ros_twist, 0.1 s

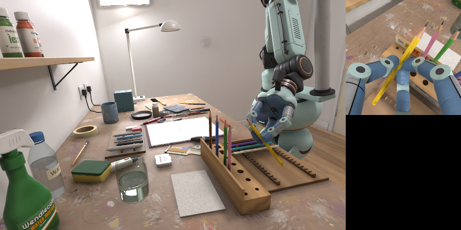R 402 535 129, 71 49 -50, 36 -87 -34, 4, tips 0 -15 148, 7 3 146, -7 3 146. Base. Camera 669 903 328, -16 -94 -30, -98 19 -7

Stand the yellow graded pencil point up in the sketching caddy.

twist: {linear: {x: 0.066, y: 0.077, z: 0.065}, angular: {x: -0.50, y: -1.32, z: -0.84}}
gripper: {position: 0.000}
thumb: {thumb_x: 0.000, thumb_y: 0.000, thumb_z: 0.000}
index: {index_x: 0.000, index_y: 0.000, index_z: 0.000}
middle: {middle_x: 0.000, middle_y: 0.000, middle_z: 0.000}
cmd_vel: {linear: {x: 0.000, y: 0.000}, angular: {z: 0.00}}
